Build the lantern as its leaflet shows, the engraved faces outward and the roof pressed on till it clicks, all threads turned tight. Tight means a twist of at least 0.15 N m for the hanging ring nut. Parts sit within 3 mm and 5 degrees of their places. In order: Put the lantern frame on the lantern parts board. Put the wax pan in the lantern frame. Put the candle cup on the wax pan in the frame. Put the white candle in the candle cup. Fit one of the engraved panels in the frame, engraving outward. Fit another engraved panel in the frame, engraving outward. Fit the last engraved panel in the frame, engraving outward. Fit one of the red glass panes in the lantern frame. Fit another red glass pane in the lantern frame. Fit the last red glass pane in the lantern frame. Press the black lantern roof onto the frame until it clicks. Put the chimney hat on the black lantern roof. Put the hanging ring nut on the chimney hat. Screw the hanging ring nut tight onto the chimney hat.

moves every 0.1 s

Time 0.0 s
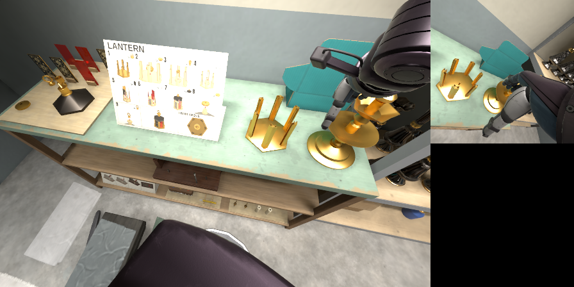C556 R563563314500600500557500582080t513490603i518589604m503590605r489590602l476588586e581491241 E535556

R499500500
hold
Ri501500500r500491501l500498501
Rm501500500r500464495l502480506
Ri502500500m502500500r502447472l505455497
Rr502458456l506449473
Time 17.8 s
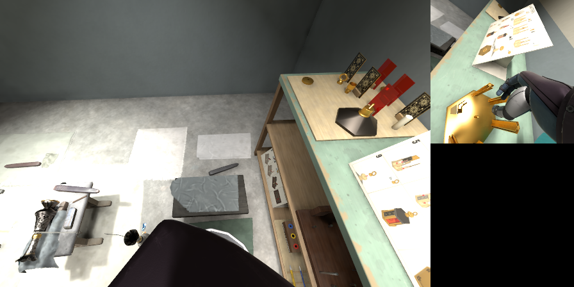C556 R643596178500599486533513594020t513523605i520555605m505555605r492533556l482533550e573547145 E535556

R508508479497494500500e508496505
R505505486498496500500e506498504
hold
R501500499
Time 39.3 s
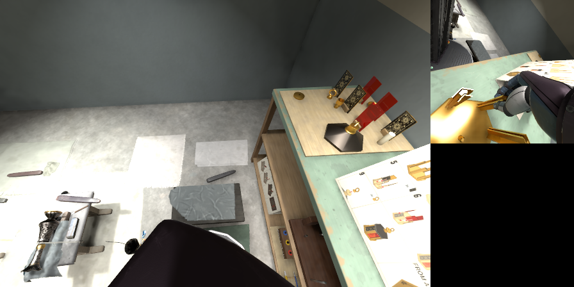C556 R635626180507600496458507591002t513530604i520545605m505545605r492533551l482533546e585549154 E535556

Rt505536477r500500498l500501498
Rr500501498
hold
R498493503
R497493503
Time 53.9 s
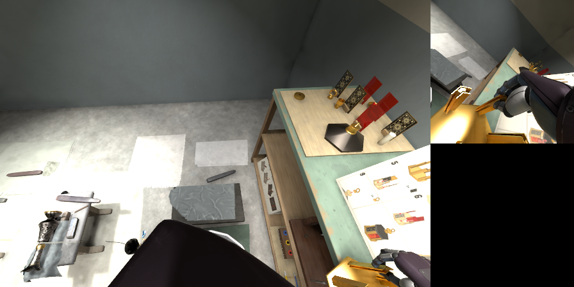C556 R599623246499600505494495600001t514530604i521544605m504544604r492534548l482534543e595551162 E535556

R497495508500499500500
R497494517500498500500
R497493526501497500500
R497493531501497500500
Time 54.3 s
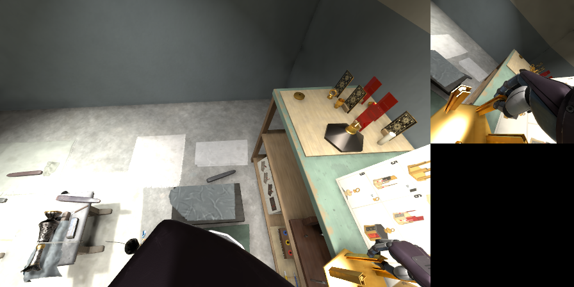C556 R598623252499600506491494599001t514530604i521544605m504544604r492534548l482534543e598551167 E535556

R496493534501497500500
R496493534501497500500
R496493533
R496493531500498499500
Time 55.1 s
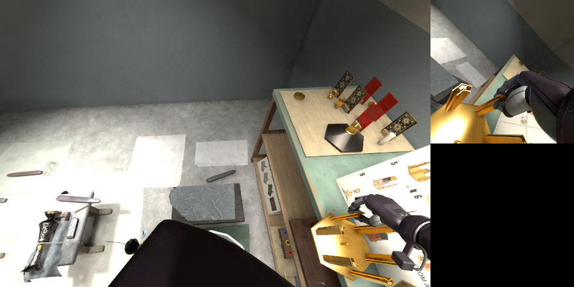C556 R597623277498600507487493599001t514530604i521544605m504544604r492534548l482534543e611553190 E535556

R496493531
R496493530501500499500
R495492531
R495492531501500500500
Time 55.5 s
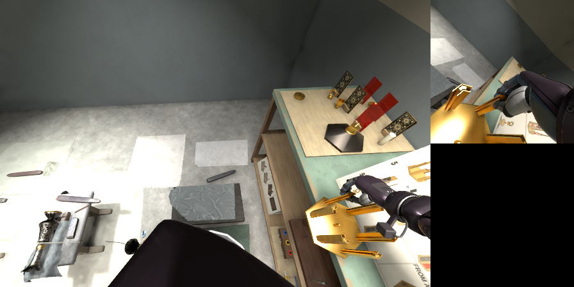C556 R596622290498600508487492599001t514530604i521544605m504544604r492534548l482534543e613554202 E535556

R496493530501500500500
R496492530
R496492531501500500500
R496491531
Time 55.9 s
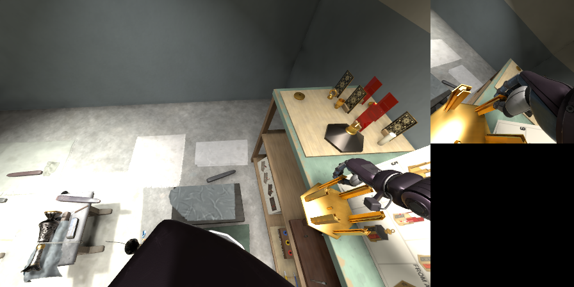C556 R595622302498600509487490599001t514530604i521544605m504544604r492534548l482534543e614555214 E535556

R496493530
R496493530501500499500e497499530
R496493530e496499530
R496492528e496496526
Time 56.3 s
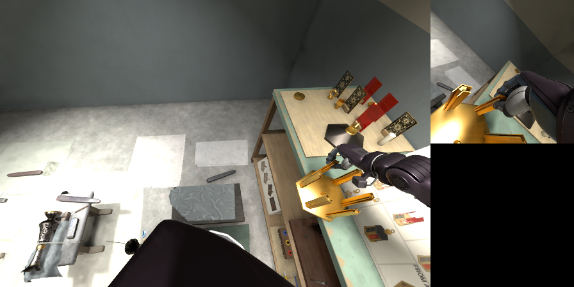C556 R595622314498600510486490599001t514530604i521544605m504543604r492534548l482534543e613556225 E535556

R497493522e496497522
R497492517e496499518
R497493509e498498509
Re499499504
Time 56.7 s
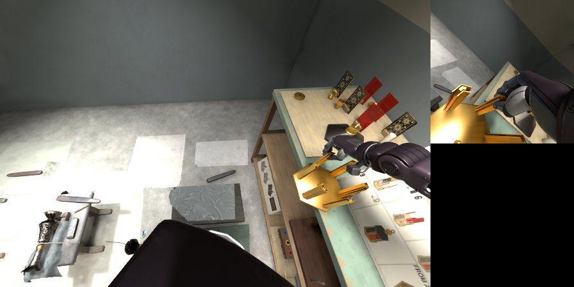C556 R594622320498599510486490599001t514530604i521544605m504544604r492534548l482534543e612555232 E535556

Re500499501
hold
hold
R498492504502501499500
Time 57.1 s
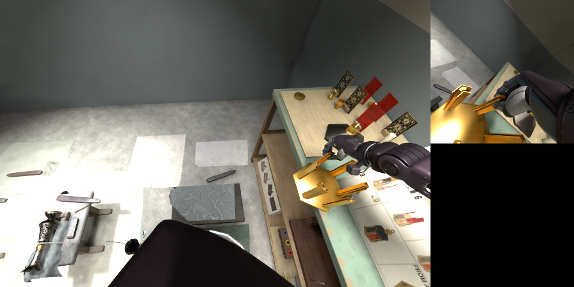C556 R594622320498599510487490599001t514530604i521544605m504544604r492534548l482534543e612556232 E535556

R498490510504502499500
R498487515505502499500
R497487517505502499500e497500512
R499487518505502499500e497499512
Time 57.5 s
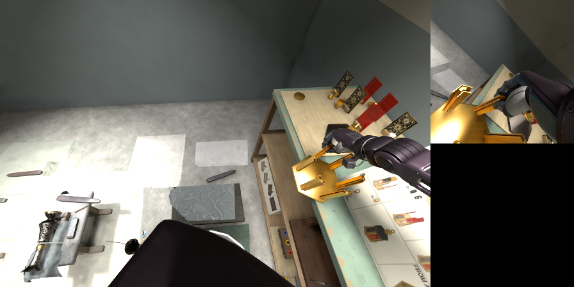C556 R595620327500599517489483598001t514530604i521544605m504544604r492534548l482534543e611557235 E535556

R500488517504502500500e497500510
R501488517504503500500e496503512
R502489516504505500500e496504512
R504489516504506500500e496504512
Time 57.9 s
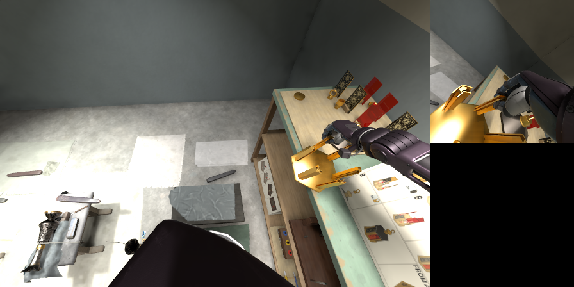C556 R596617334501598522494478597001t514530604i521544605m504543604r492534548l482534543e609558239 E535556

R506490515503507500500e496504511
R507490514502508499500e496503510
R507490514502508499500e495504513
R505491513502506499500e495503512
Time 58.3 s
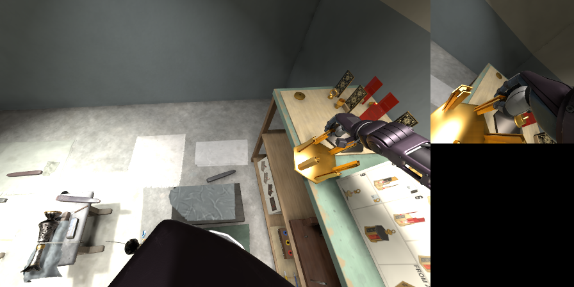C556 R600616341503597524504475597001t514530604i521544605m504543604r492534548l482534543e607561243 E535556

R504491510502504500500e497497508
R501491505e499495504
R499492501501501500500e500496502
R498492499
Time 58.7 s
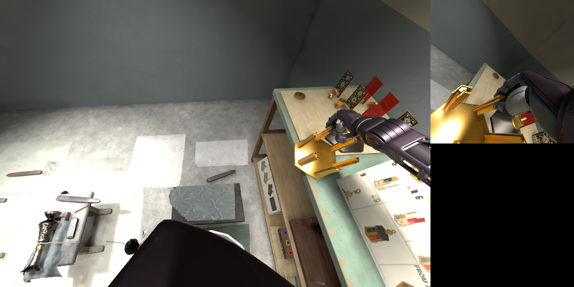C556 R601616343504596526507474596001t514530604i521544605m504543604r492534548l482534543e606561245 E535556

hold
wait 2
R498493498500501499500 B500500501
R499493497 B500500502
R500493496 B500499503
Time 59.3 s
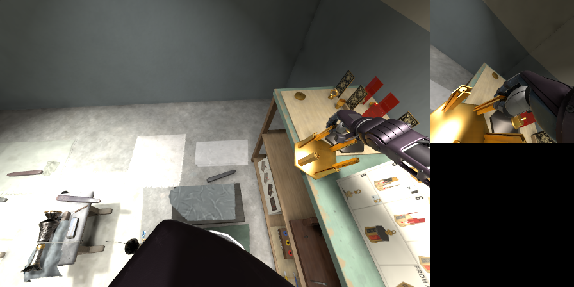C556 R602616343505596526508474596001t514530604i521544605m504543604r492534548l482534543e607561244 E535556

R500493496500501500500 B500499504
R501493495 B500499505
R501494494500501500500 B500499506
R502494493500502500500 B501498507
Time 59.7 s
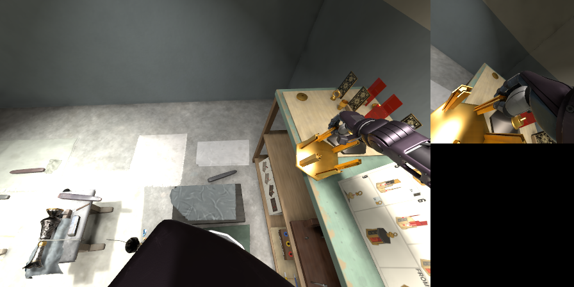C556 R603616341505596526509473596001t514530604i521544605m504544604r492534548l482534543e607561243 E535556

R503494493 B501498508
R504494492500502500500 B500498509
R504493491500502500500 B500498510
R504493490499502500500 B501498511
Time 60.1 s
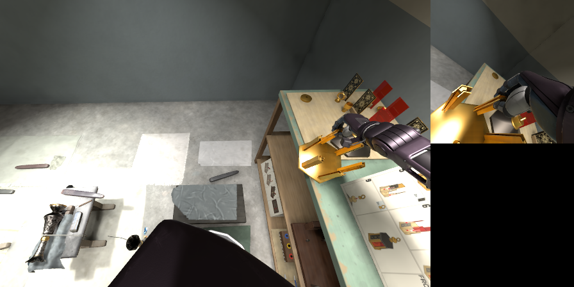C556 R605616339506596526512473596001t514530604i521544605m504544604r492534548l482534543e608562240 E535556

R505494490499503500500 B501498511
R506494490500503500500 B500497512
R506493489500503500500 B500497513
R507493487500503500500 B501497515
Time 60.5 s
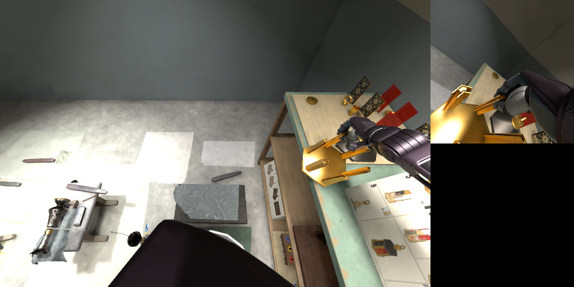C556 R609616335506596525515474595001t514530604i521544605m504544604r492534548l482534543e609562236 E535556

R507494487500503500500 B501497515
R507494487500503499500 B501496516
R507493485500504499500 B501496517
R508493484500504500500 B500496518
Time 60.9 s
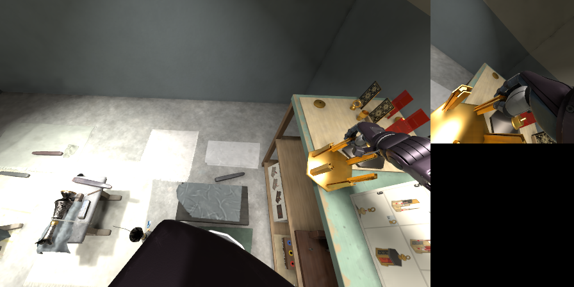C556 R613616330508596525520474594001t514530604i521544605m504543604r492534548l482534543e611562231 E535556

R508493484500504500500 B500497518
R508493484500504500500 B501496518
R508494484500504500500 B501496519
R509494483500504500500 B501496520
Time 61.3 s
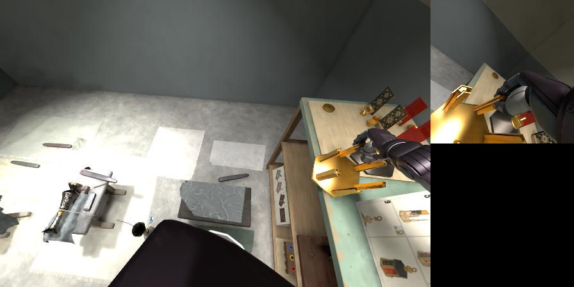C556 R617616324509596525525474593001t514530604i521544605m504543604r492534548l482534543e612563226 E535556

R508493481500504500500 B501496521
R508493481500505500500 B501495521
R509493480500505500500e502497485 B501495522
R509493480500505500500e502496485 B501495522
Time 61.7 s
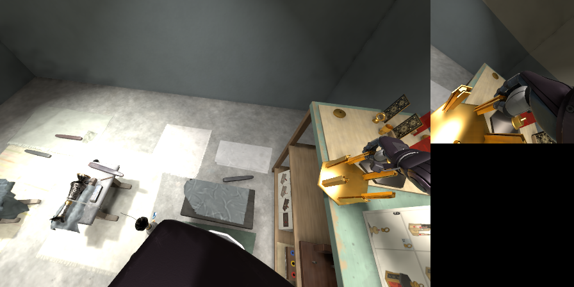C556 R622616316511596524531473591001t514530604i521544605m504543604r492534548l482534543e613563219 E535556

R508494480500505500500e502495485 B501495522
R508494479499505500500e501497483 B501495523
R508494477499505500500e501496482 B501495524
R507494477500505500500e500497482 B501495523
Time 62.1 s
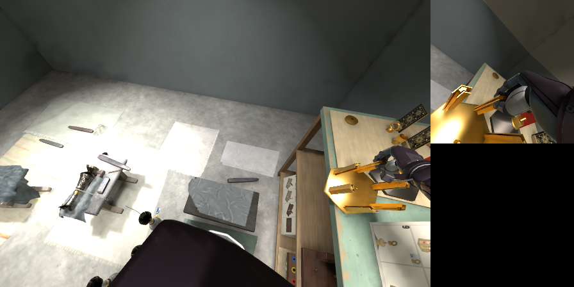C556 R626616308512597523538474589001t514530604i521544605m504544604r492534548l482534543e613562212 E535556

R507494477500505500500e500496482 B501495523
R507494476500505500500e499497482 B501495524
R507494476500505500500e499496482 B501495525
R506494476500505500500e499494483 B501495525
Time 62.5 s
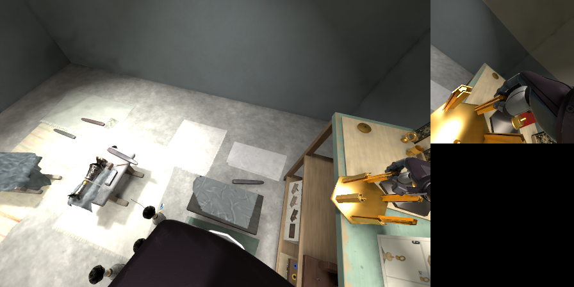C556 R630616299514596522544474586001t514530604i521544605m504544604r492534548l482534543e613561204 E535556

R506494476500506500500e498496482 B501495524
R505494476500506500500e497497482 B502495524
R505494475500505500500e497494482 B502495525
R505494476499505500500 B501495525
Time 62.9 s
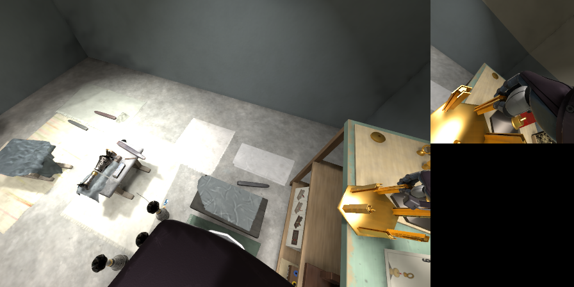C556 R633616290516596521551474582001t514530604i521544605m504544604r492534548l482534543e612560196 E535556

R504493475499505500500 B501494525
R503493475500505500500 B501494525
R503494475500506500500 B501495525
R503494476500506500500 B501495525
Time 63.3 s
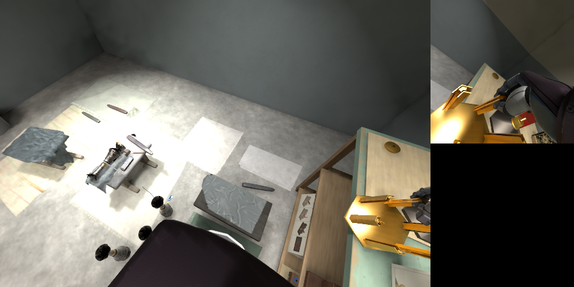C556 R636616280517596520557474578001t514530604i521544605m504544604r492534548l482534543e610558189 E535556

R502494476500505500500 B501495524
R502494476500505500500 B501495523
R501494475500505500500 B501495523
R500494476500505500500 B501495524
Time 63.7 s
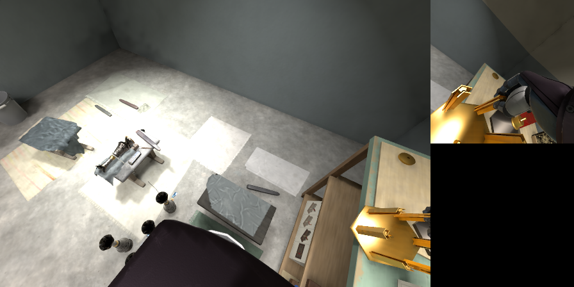C556 R638616271519596519562474574001t514530604i521544605m504544604r492534548l482534543e607555182 E535556

R500494477499505500500 B501495523
R500494477499505500500 B501495523
R500494477500505500500 B501495522
R499494478500505500500 B501495522
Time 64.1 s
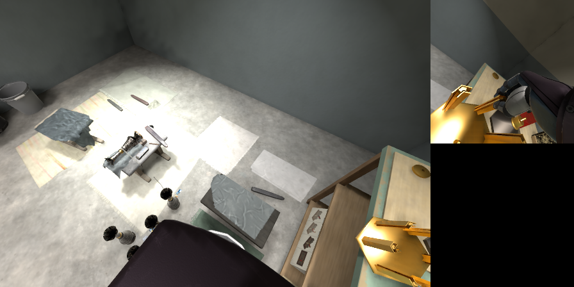C556 R639616261520596517567474569001t514530604i521544605m504543604r492534548l482534543e604553176 E535556

R498494478500505500500 B501496521
R498494479500504500500 B501496520
R497494480500504500500 B501496520
R498494480500504500500 B501496520
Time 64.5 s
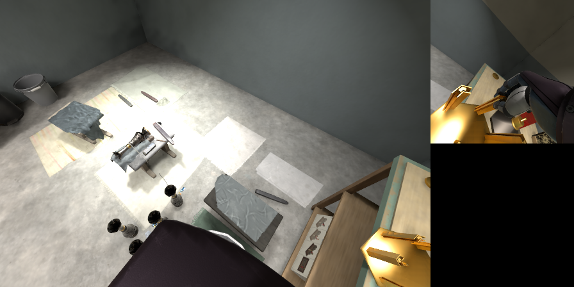C556 R639616253521596516571474565001t514530604i521544605m504544604r492534548l482534543e601550171 E535556

R498494480500504500500 B501496519
R497494482499504500500 B501496518
R497494483499504500500 B501496517
R497494483500504500500 B501496517
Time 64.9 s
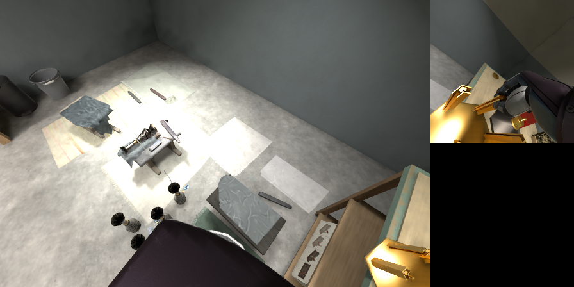C556 R639616246522597514575474561001t514530604i521544605m504544604r492534548l482534543e598548166 E535556

R497494484500504500500 B501497516
R496494485500503500500 B500497515
R496494486500503500500 B500497514
R496494486500503500500 B501497513
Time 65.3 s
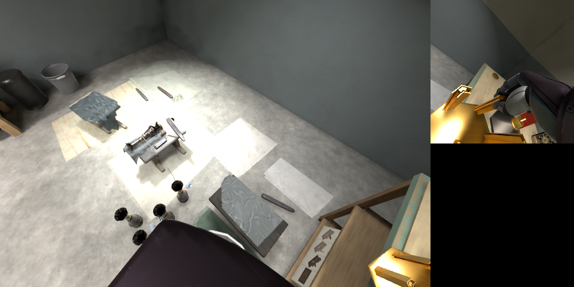C556 R639616239523596514578474557001t514530604i521544605m504544604r492534548l482534543e595546163 E535556

R496494487500503500500 B501497513
R496494488500503500500 B500497512
R496494489 B500498511
R496494489499502500500 B501498510
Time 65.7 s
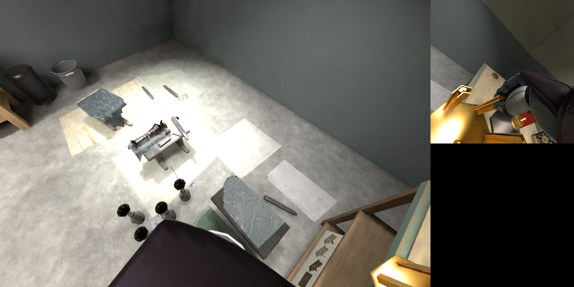C556 R638615234523596513580474554001t514530604i521544605m504544604r492534548l482534543e593544160 E535556

R496494492499502500500 B501498509
R497495493500502500500 B500498508
R497495493 B500499506
R496494494500501500500 B500499506
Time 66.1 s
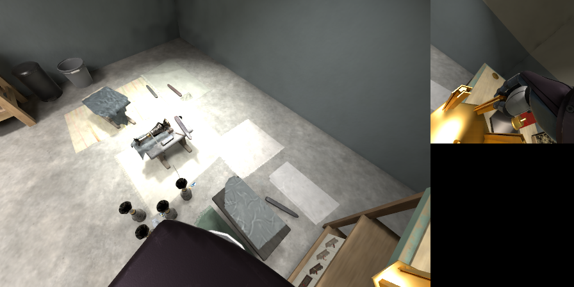C556 R638616231523596512581474552001t514530604i521544605m504544604r492534548l482534543e591543159 E535556

R496494495 B500499505
R497495496500501500500 B500499504
R498495497500501500500 B500499503
R497494498
